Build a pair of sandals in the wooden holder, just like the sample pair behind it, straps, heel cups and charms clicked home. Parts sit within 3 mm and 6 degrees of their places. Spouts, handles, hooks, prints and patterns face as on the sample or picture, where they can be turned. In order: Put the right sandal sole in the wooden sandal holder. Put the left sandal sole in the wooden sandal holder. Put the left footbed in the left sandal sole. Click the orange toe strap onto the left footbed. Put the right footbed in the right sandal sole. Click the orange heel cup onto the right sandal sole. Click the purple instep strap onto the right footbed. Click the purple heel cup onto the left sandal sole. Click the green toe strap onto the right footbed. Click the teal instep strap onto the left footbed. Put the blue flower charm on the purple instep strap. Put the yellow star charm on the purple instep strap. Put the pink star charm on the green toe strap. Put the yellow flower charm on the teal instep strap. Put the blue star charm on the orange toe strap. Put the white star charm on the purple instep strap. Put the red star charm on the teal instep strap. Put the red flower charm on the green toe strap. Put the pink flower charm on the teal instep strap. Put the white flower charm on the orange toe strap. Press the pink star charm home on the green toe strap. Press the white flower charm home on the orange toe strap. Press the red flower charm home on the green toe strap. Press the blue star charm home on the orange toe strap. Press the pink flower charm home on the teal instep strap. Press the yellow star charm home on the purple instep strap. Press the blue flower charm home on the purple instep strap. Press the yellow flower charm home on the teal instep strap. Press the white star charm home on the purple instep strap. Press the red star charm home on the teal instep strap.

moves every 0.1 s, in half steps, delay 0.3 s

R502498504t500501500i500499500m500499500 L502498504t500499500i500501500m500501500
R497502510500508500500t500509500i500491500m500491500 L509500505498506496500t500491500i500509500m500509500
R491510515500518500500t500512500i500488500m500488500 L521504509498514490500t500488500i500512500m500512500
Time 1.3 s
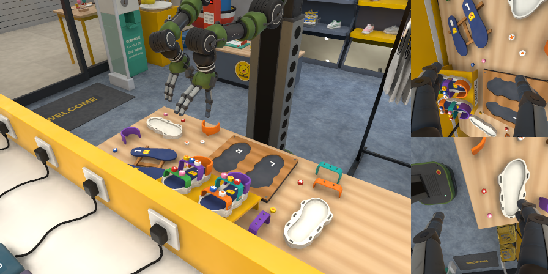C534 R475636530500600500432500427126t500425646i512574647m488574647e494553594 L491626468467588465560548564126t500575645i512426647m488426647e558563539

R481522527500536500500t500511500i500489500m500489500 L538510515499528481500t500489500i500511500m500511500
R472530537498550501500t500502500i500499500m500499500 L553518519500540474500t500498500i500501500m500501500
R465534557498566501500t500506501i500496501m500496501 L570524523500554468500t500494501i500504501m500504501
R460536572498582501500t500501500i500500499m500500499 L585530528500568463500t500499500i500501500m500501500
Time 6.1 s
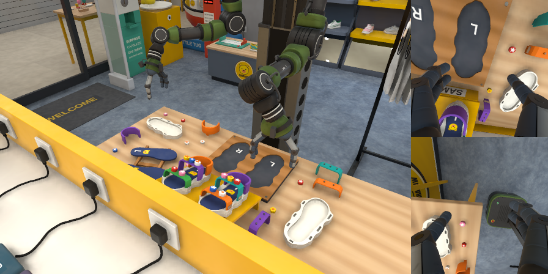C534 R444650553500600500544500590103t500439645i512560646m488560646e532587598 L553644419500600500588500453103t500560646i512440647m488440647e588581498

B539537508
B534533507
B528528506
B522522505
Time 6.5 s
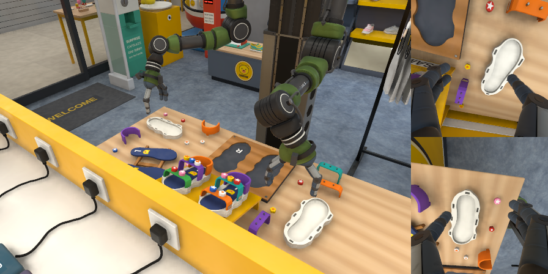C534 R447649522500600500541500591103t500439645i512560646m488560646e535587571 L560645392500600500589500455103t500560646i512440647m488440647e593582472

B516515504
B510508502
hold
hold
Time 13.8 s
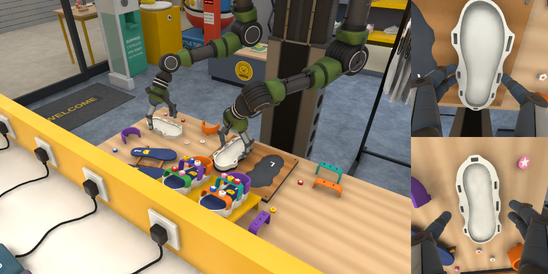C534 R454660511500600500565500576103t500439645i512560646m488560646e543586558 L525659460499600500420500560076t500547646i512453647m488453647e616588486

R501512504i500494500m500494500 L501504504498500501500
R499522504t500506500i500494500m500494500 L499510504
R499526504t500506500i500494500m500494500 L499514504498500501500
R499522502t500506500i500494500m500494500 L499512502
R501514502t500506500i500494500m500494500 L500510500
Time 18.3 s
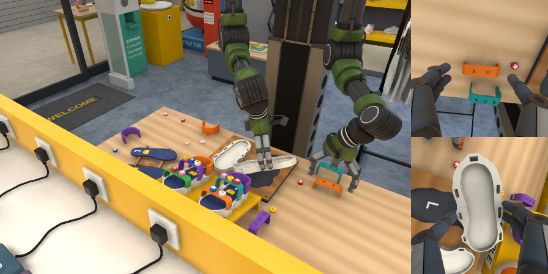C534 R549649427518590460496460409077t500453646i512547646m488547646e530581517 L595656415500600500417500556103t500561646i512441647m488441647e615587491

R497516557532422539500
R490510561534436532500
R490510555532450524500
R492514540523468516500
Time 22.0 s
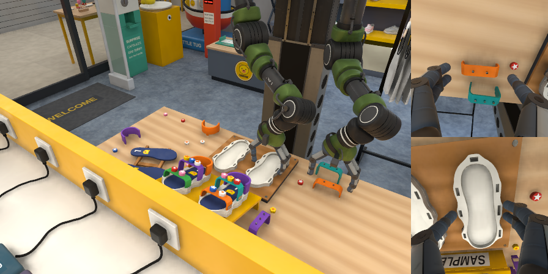C534 R551659440499600499580500440085t500449646i512551646m488551646e540577509 L594656416500600500417500556103t500561646i512441647m488441647e615587491

R499496504
hold
hold
hold
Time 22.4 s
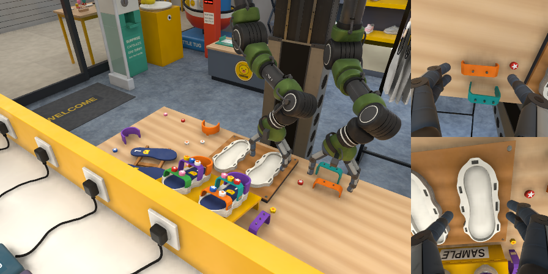C534 R551656440499600499580500440097t500443646i512557646m488556646e539577510 L594656416500600500417500556103t500561646i512441647m488441647e615587491

hold
hold
hold
R498498501
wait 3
R483496505494504500500t500504500i500495500m500495500
R463490508487508497500t500512500i500487500m500488500
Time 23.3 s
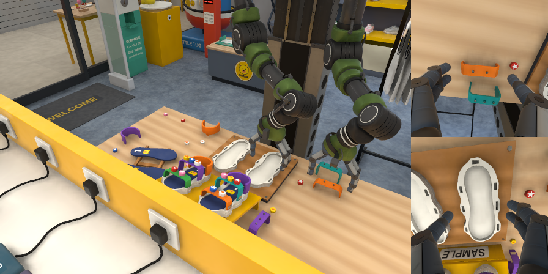C534 R551655440499600499580500440097t500443646i512557646m488556646e539577510 L594656416500600500417500556103t500561646i512441647m488441647e615587491

R437486514480514495500m500488500
R418482517477518494500t500512500i500489500m500489500 L499498502
R395482525476522494500t500503500i500497500m500497500
R376482533477526492500t500502500i500497500m500497500
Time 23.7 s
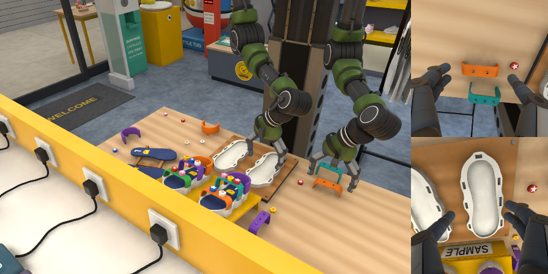C534 R545654441500600492577495437079t500451646i512547646m488547646e536580516 L594656416500600500417500556103t500561646i512441647m488441647e615587491

R364486542481528493500t500502500i500498500m500498500
R358488548485532492500t500506499i500495500m500495500
R356492551492532492500t500502500i500499500m500499500
R355492551498532492500t500505500i500495500m500496500
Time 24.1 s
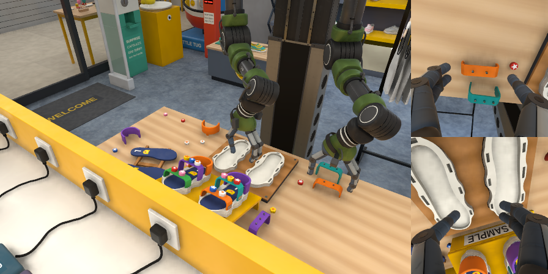C534 R524651445503598478566482427070t500456646i512543646m488543646e527585531 L594656416500600500417500556103t500561646i512441647m488441647e615587491

R353494548503532495500t500498500i500501500m500501500
R352496542507532494500
R350498534509532495500i500502500
R347500526511532495500t500499500
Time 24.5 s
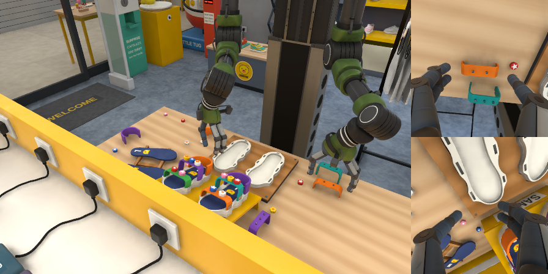C534 R498650454504597475549476416062t500460645i512539646m488539646e523587538 L594656416500600500417500556103t500561646i512441647m488441647e615587491

R347504516513532496500
R346508508513532496500
R346512500513534496500
R354518498515538494500
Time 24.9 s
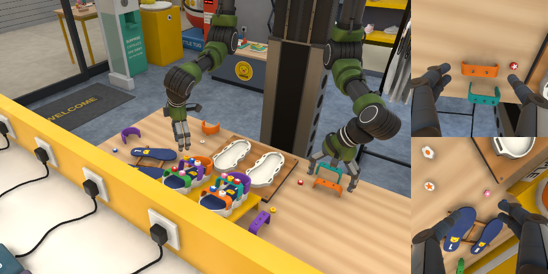C534 R471650459503598480531480407066t500458645i512541646m488541646e515585530 L594656416500600500417500556103t500561646i512441647m488441647e615587491

R385524505519542495500
R426526519521546494500
R489520534520538496500
R534512540516528498500
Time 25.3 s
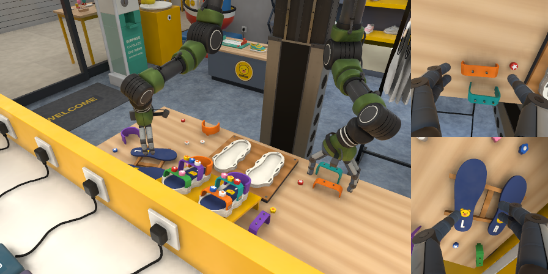C534 R444654459504599488508488401066t500458645i512541646m488541646e496575514 L594656416500600500417500556103t500561646i512441647m488441647e615587491

R549516534510516497500
R535518521506508498500
R517516510
hold
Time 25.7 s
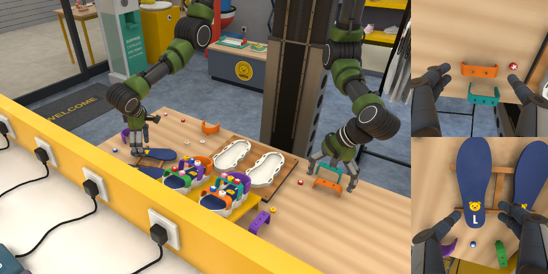C534 R446657465505600498488499401066t500458645i512541646m488541646e493573512 L594656416500600500417500556103t500561646i512441647m488441647e615587492

hold
hold
hold
hold
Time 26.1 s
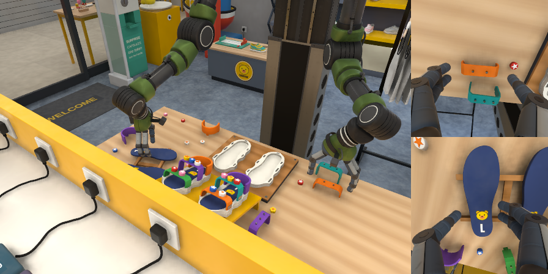C534 R448660466505600499487500401066t500458645i512541646m488541646e494573512 L594656416500600500417500556103t500561646i512441647m488441647e615587491

hold
R503498503
hold
hold
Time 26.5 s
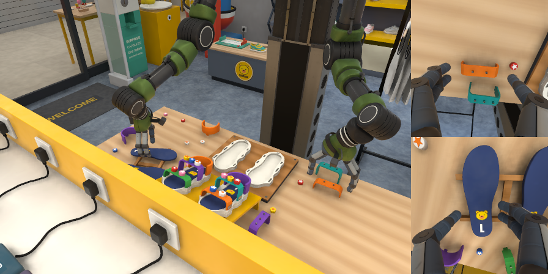C534 R448659466505600499487500401066t500458645i512541646m488541646e494573512 L594656416500600500417500556103t500561646i512441647m488441647e615587491

hold
R502510499500502500500t500504500i500496500m500496500
R501520498t500505500i500495500m500495500
R501524498t500505500i500495500m500495500
R502520499t500505500i500495500m500495500
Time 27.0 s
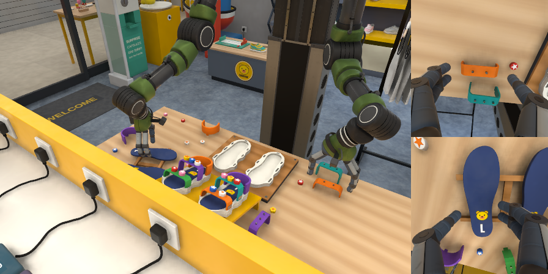C534 R448660466505600499487500401066t500458645i512541646m488541646e494573512 L594656416500600500417500556103t500561646i512441647m488441647e615587491

R501512502t500505500i500495500m500495500
Rt500505500i500495500m500495500
Rt500505500i500495500m500495500
R502498501t500505500i500495500m500495500
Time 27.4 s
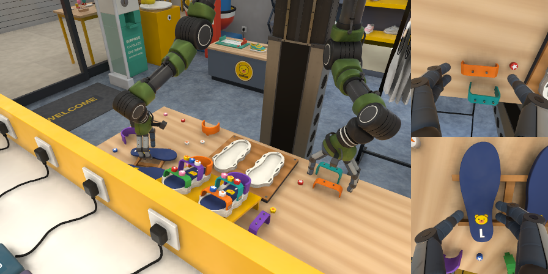C534 R448664466505600499486500401055t500464645i512535646m488535647e492571509 L594656416500600500417500556103t500561646i512441647m488441647e615587491

Rt500500501i500500501m500495500
Rt500499500i500501500m500495500
Rt500502500i500498500m500499500
R501498502t500507498i500495499m500498499
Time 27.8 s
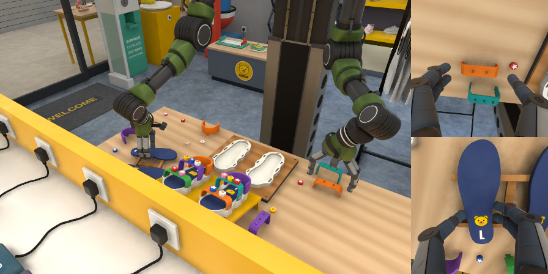C534 R448664466505600499486500401046t500468646i512532647m488530647e492571509 L594656416500600500417500556103t500561646i512441647m488441647e615587491

R501488502t500511498i500493499m500496499
R501480502498502501500i500493498m500494498
R504474501490508503500t500509498i500492498m500493499
R510476499479518506500
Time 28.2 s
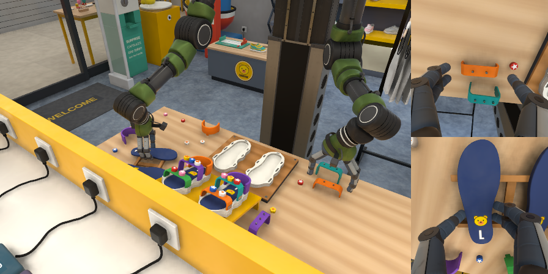C534 R448664466505600499486500401045t500468645i512532647m488529647e492571510 L594656416500600500417500556103t500561646i512441647m488441647e615587491

R527478501465534508500
R548478501454552507500
R587476507455568502500
R622476511463580494500
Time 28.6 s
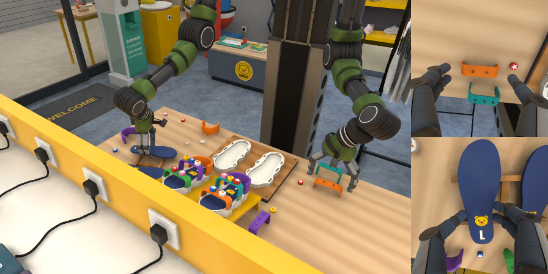C534 R449660465503600491479492403044t500470645i512531647m488529647e498578518 L594656416500600500417500556103t500561646i512441647m488441647e615587491

R644476511477584484500
R652478503489582476500
R653478490501580473500
R652482480508576471500
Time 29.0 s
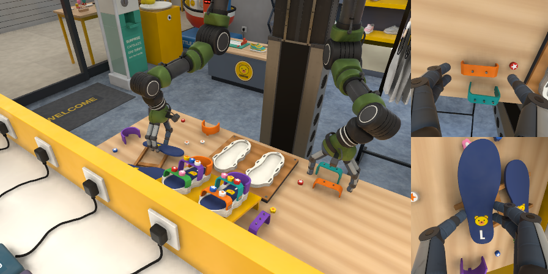C534 R465656466492594467441469425044t500470645i512531647m488529647e516586539 L594656416500600500417500556103t500561646i512441647m488441647e615587491

R651484470512574470500
R649488460515574471500
R649490452518572474500
R647494446518572476500
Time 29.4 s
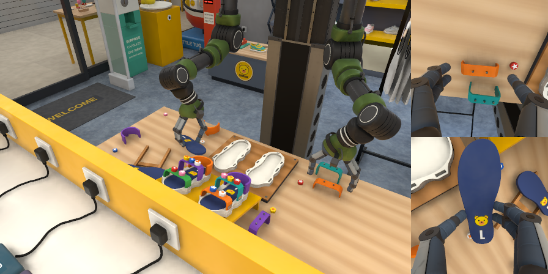C534 R492652464491596472409481463044t500470645i512531647m488529647e524588548 L594656416500600500417500556103t500561646i512441647m488441647e615587491

R646496442519570480500
R645500438520568482500
R636502439520562484500
R622504440519556486500
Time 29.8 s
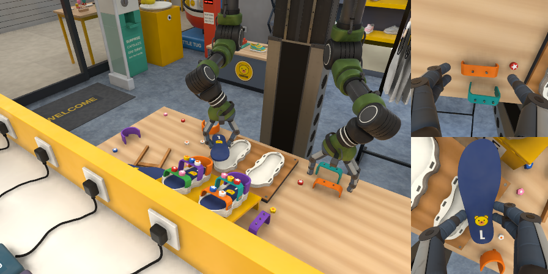C534 R519651455496599486400497507044t500470645i512531647m488529647e525588547 L594656416500600500417500556103t500561646i512441647m488441647e615587491

R604508448518546491500
R583512456515536494500
R554518470511524495500
R529522486
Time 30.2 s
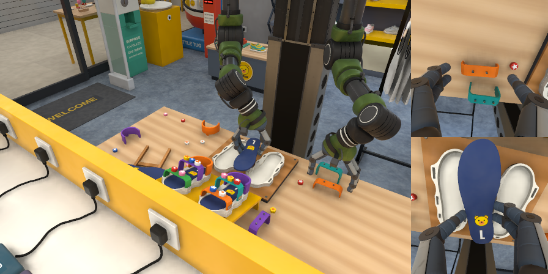C534 R542652445502600500410502543044t500470645i512531647m488529647e526587537 L594656416500600500417500556103t500561646i512441647m488441647e615587491

R511516495
R504506501500502500500
R501500502
hold
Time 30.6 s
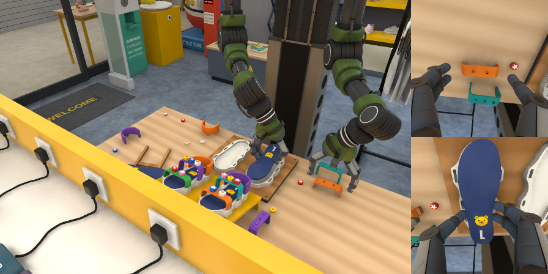C534 R552655440505600507417501555044t500470645i512531647m488529647e527586531 L594656415500600500417500556103t500561646i512441647m488441647e615587491

hold
hold
hold
R498500501
hold
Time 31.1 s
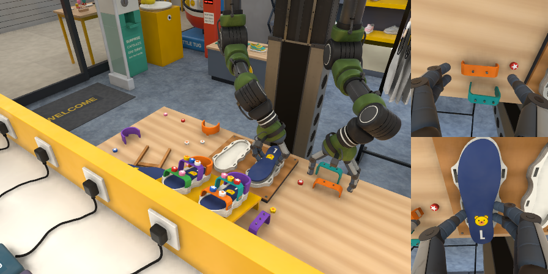C534 R552656440505600507417500556044t500470645i512531647m488529647e527586531 L594656416500600500417500556103t500561646i512441647m488441647e615587491

hold
R499498502
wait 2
R500504500 L499516502t500497500i500504500m500504500
R500510500500502500500 L499534504t500496500
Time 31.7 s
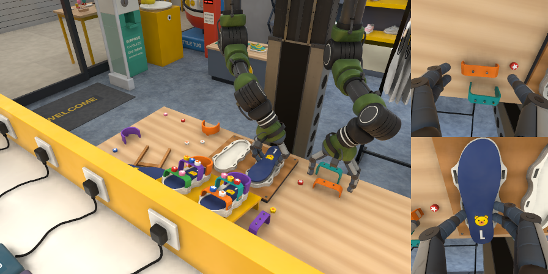C534 R552656440505600507417500556044t500470645i512531647m488529647e527586531 L594656416500600500417500556103t500561646i512441647m488441647e615587491

R500512500 L499540504i500504500m500505500
R499510502 L499532502500498500500t500496500i500505500m500505500
R499508502 L499518502t500496500m500505500
R499506502 Lt500496500i500505500m500505500
Lt500496500i500505500m500505500
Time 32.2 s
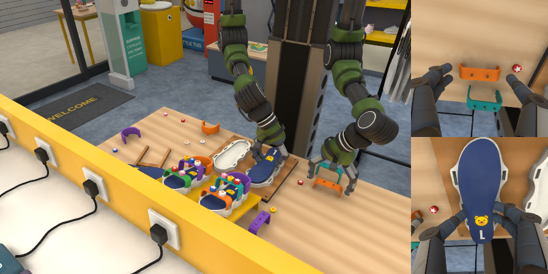C534 R552657439505600507418500557044t500470645i512531647m488529647e527585530 L594661416500600500417500556095t500557646i512445647m488445647e615588490

R501500502 Lt500496500i500505500m500505500
Lt500496500i500505500m500505500
Lt500496500i500505500m500505500
Lt500496500i500505500m500505500
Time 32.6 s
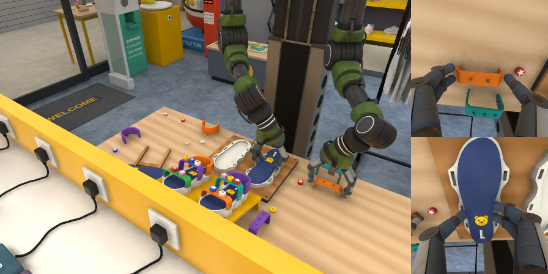C534 R552659439505600507418500557044t500470645i512531647m488529647e527585530 L594663416500600500417500555085t500553646i512450647m488450647e615588490

Lt500500499i500501500m500501500
Lt500496500i500502500m500502500
Rt500506499i500494499m500494499 Lt500492500i500505500m500505500
Rt500502500i500498500m500498500 L501488502500502500500t500490500i500506500m500507500
R499498502t500499500i500501500m500501500 L499478502498504501500i500507500
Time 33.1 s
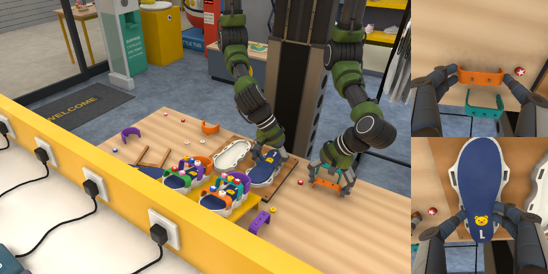C534 R552659439505600507418500557044t500470645i512531647m488529647e527585530 L594663416500600500417500555080t500551645i512454647m488454647e615588490

Rt500498500i500502500m500502500 L490472507493518504500t500490500i500509500m500509500
R499496502t500497500i500504500m500504500 L480472510485534506500
R497486505500502500500t500496500i500505500m500505500 L468474513477554508500
R493476506t500491500i500509500m500510500 L461474515471568508500
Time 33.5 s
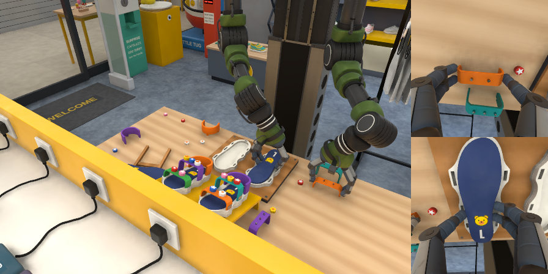C534 R552659439505600507418500557046t500468645i512532647m488530647e527585530 L594661416500600499418500557078t500549645i512454647m488454647e615587491

R476462511498508501500i500506500 L452478520468584505500
R457454516498514501500 L447480519466594499500
R432444523498522499500 L443484518467600495500
R412440527498528499500 L442486516468602490500
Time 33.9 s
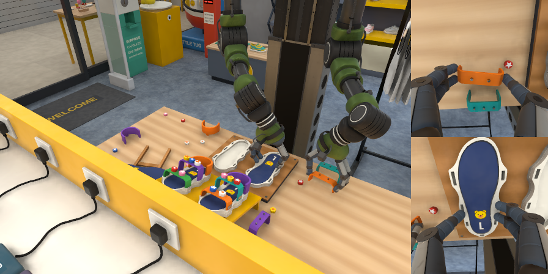C534 R551656440505600507418500558058t500462645i512539647m488537647e527586532 L588656417492599486442507581077t500549645i512454647m488454647e616587496

R389438527496534499500 L442488514469602486500
R373440528496538499500 L442490514470602482500
R362448526497542497500 L441490512473602478500
R357456524497544497500 L443492510475602476500
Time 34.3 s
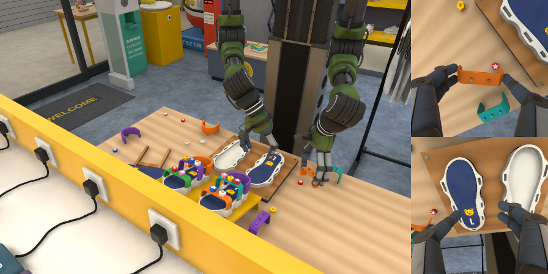C534 R538646443507600504427502569065t500458645i512541647m488541647e525587541 L577653420483595473500527596077t500549645i512454647m488454647e620587497

R353466517499546498500 L443494510480602472500
R349478511500546500500 L443494510483602469500
R348492506502546499500 L443492512487602468500
R346504500502546499500 L443492512490602465500
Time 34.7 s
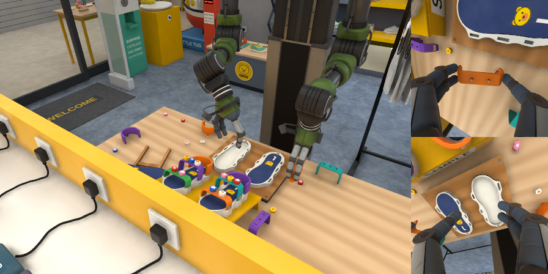C534 R513637447510600499448506585065t500458645i512541647m488541647e524588545 L567652422478593470561537570077t500549645i512454647m488454647e621587493

R348518493502546499500 L442492514496602464500
R351530488502544499500 L440494515502600464500
R354542485504542499500 L445496518509594466500
R359552480504540501500 L449498517514584467500
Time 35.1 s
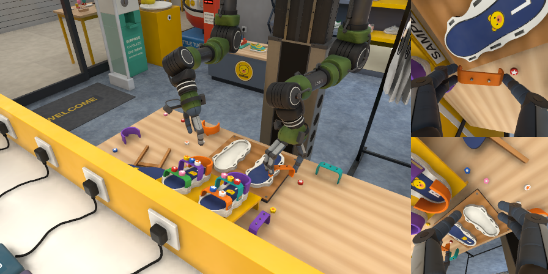C534 R486636448511599497474505597065t500458645i512541647m488541647e518587539 L556651424480595477596524515077t500549645i512454647m488454647e617588487

R373560476504536501500 L457500516517570472500
R387566474505532503500 L464504512518556476500
R408564476505526503500 L478514510515538485500
R430558480503522503500 L489520505509522493500
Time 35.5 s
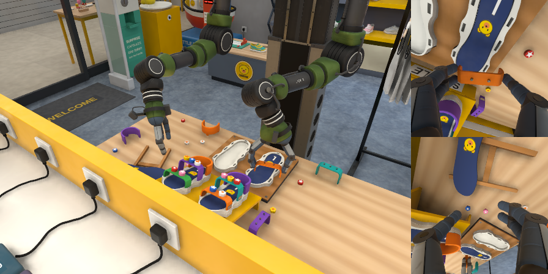C534 R459644445511599497500503600065t500458645i512541647m488541647e507583529 L546651427492599491592504460077t500549645i512454647m488454647e608587481

R456550485502514501500 L497516505
R479540491501508502500 L501508502
R493524498
hold
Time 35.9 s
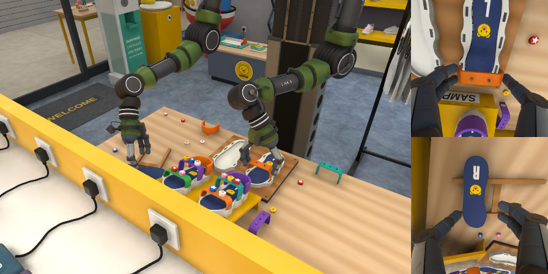C534 R443655441511599498516500599065t500458645i512541647m488541647e497578520 L542654428500600500581500441077t500549645i512454647m488454647e604587479

L502498501
hold
hold
hold
